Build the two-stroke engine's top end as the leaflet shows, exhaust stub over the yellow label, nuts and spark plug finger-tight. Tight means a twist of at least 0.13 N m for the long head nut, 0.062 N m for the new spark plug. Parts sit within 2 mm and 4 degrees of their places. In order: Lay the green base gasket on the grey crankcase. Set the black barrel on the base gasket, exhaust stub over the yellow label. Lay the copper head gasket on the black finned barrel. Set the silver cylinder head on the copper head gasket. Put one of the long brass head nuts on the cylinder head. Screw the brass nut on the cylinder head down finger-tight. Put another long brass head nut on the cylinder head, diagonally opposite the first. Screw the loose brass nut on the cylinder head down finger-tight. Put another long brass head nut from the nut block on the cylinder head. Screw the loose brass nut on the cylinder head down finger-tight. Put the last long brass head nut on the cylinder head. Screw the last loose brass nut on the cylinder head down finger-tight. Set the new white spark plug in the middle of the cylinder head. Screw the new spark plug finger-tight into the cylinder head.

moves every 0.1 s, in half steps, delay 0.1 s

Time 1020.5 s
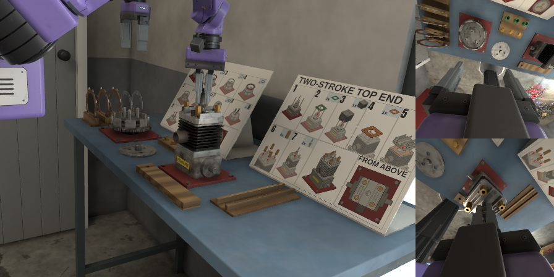C516 R501544491500600500598500482010e488460413 L446519553500600500560500420094e365445542

R500500500500650500500e453458529
R500500500500650500500
R500500500500648500500
R500500500500648500500e446466539
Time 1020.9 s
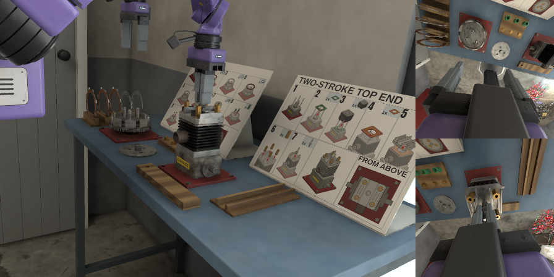C516 R501544491500600500551500414010e480453418 L446519553500600500560500420094e365445542

R500500500500648500500
R500500500500648500500
R500500500500648500500e441478542
R500500500500648500500
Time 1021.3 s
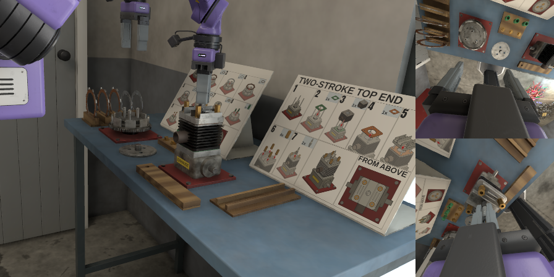C516 R501544491500600500470500405011e471447424 L446519553500600500560500420094e365445542

R500500500500642500500
R500500500500602500500
R500500500500548500510
R500500500500470500500
